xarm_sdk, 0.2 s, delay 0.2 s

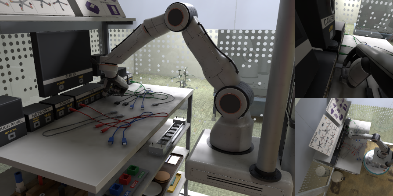R 748 -228 11, 47 -7 -88, -17 -99 -1, 0, tips 23 52 154, 27 79 157, 9 63 91, -15 61 81, -31 59 73. Base. Camera 2 884 415, 39 -87 -30, -91 -41 -1
arm.set_servo_cartesian([748.2, -227.7, 10.7, -179.6, -28.2, -9.7])
arm.set_gripper_position(0)
arm.move_thumb(23.1, 51.6, 154.3)
arm.move_index(26.7, 78.5, 156.5)
arm.move_middle(9.3, 63.3, 91.0)
arm.move_ring(-14.6, 60.8, 80.7)
arm.move_little(-31.4, 59.1, 73.3)
base.move(0.0, 0.0, 0.0)

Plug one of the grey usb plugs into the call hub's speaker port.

arm.set_servo_cartesian([739.7, -226.6, 11.4, -179.8, -27.8, -9.5])
arm.set_gripper_position(96)
arm.move_thumb(24.7, 40.4, 154.2)
arm.move_index(24.2, 93.7, 156.4)
arm.move_middle(8.9, 61.6, 101.8)
arm.move_ring(-14.6, 58.8, 88.7)
arm.move_little(-29.9, 55.3, 84.3)
base.move(0.3, 0.0, 0.0)
